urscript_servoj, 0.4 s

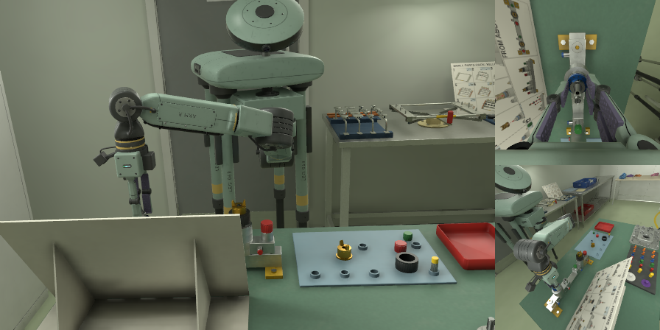R joints 13 115 83 72 68 104 19, 570 -453 1009, 0 0 -100, -95 32 0, 30. Torso joints 578. Base. Camera 1548 -450 1425, -92 24 -32, 27 96 -5
servoj([0.2305, 2.0130, 1.4432, 1.2504, 1.1831, 1.8179, 0.3345])
rq_move(190)
set_torso([0.578])
set_base([0.000, 0.000, 0.0000])

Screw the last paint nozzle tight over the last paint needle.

servoj([0.2241, 2.0560, 1.5021, 1.2496, 1.1221, 1.7752, -0.5210])
